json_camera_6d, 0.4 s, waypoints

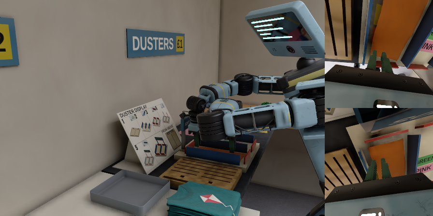R 175 174 1384, 8 93 37, 46 -36 81, 14. L 327 192 1304, 9 93 36, 46 -36 82, 14. Base. Camera 551, -1 -98 -21
{"right": {"position": [0.175, 0.174, 1.384], "rotation": [-0.884, -0.103, 0.457, 0.461, -0.363, 0.810], "gripper": 0.014}, "left": {"position": [0.327, 0.192, 1.304], "rotation": [-0.886, -0.094, 0.455, 0.456, -0.355, 0.816], "gripper": 0.014}, "base": [0.000, 0.000, 0.000]}

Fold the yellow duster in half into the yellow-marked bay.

{"right": {"position": [0.196, 0.130, 1.399], "rotation": [-0.883, -0.097, 0.459, 0.465, -0.307, 0.830], "gripper": 0.050}, "left": {"position": [0.349, 0.146, 1.319], "rotation": [-0.885, -0.091, 0.456, 0.460, -0.311, 0.831], "gripper": 0.050}, "base": [0.000, 0.000, 0.000]}
